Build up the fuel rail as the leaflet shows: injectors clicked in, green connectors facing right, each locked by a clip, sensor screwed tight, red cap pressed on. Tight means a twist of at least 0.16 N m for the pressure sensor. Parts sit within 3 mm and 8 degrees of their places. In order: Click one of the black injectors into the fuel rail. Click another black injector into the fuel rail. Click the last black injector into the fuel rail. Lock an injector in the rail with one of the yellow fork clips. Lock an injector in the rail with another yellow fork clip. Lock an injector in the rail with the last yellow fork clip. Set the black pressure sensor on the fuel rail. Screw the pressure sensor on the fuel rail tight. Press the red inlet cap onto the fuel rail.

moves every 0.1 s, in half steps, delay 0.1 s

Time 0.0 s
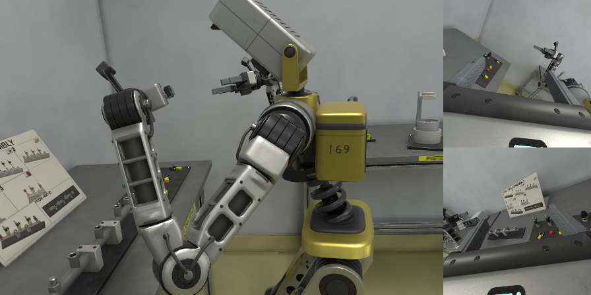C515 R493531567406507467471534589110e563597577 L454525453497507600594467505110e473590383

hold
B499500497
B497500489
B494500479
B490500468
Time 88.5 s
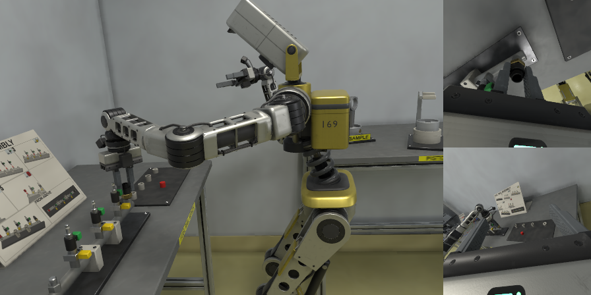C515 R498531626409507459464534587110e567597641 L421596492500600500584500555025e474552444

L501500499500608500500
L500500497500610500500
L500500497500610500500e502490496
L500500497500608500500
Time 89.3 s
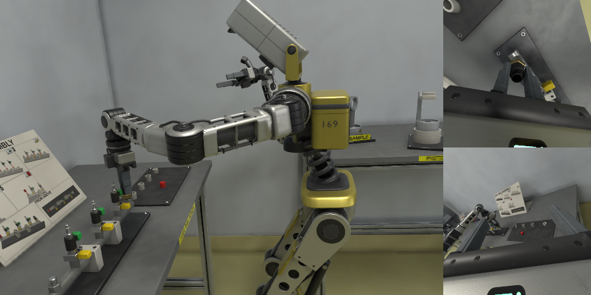C515 R498531626409507459464534587110e567597641 L421597492500600500547500412025e474550443

L499500499500608500500
L499500499500608500500
L500500500500584500500
L500500500500540500500
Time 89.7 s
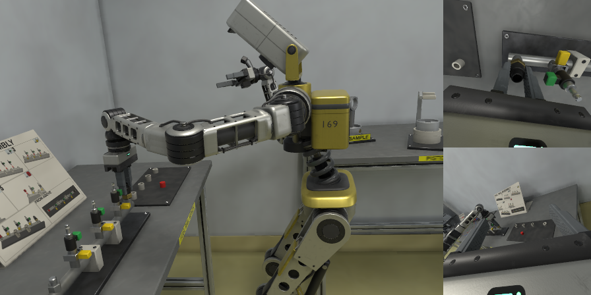C515 R498531626409507459464534587110e567597641 L421597492500600500467500406025e474550443

hold
L500500500500502500500
hold
hold
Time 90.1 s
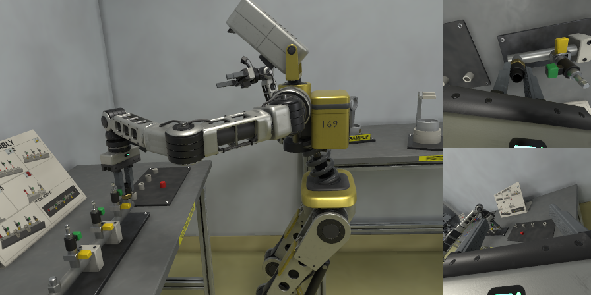C515 R498531626409507459464534587110e567597641 L421597492500600500450500413025e474550443

L500500500500500500510
hold
hold
hold
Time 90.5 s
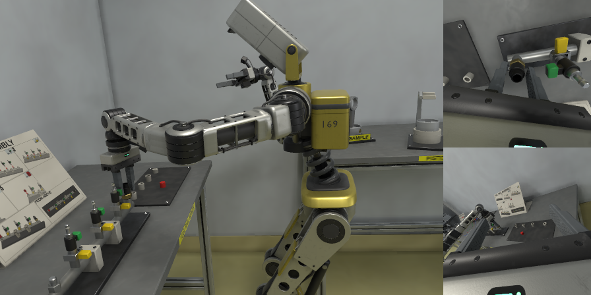C515 R498531626409507459464534587110e567597641 L421597492500600500450500413035e474550443

L500500500500474500500
L500500500500430500500
L500500500500402500500
L500500500500394500500
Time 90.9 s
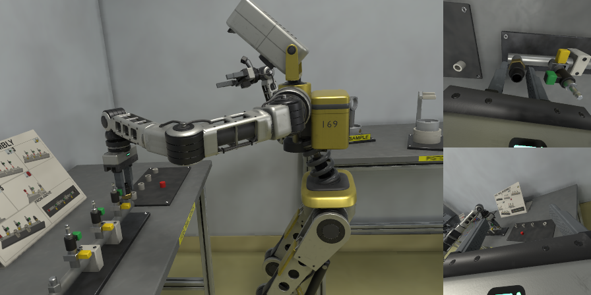C515 R498531626409507459464534587110e567597641 L421597492500600500473500404035e474550443

L500500500500392500500
L500500500500390500500
L500502500501390501500
L500502500501392501500e502494496
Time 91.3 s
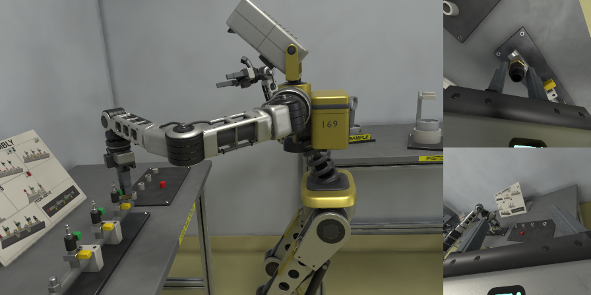C515 R498531626409507459464534587110e567597641 L421597492500600500561500421035e474551443

L500500500500392500500
L500498500500392500500
L500500500500392500500
L500500500500392500500
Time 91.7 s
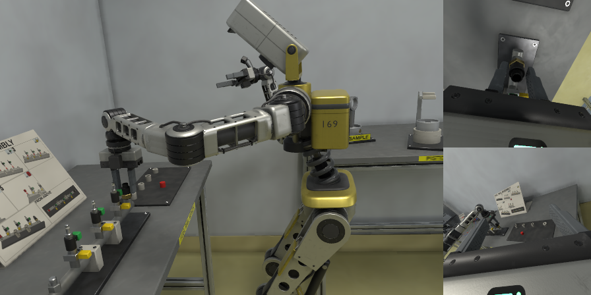C515 R498531626409507459464534587110e567597641 L421597492500600500600500491035e474550443

L500500500500392500500
L500500500500390500500
L500500500501390501500
L500500500501392501500
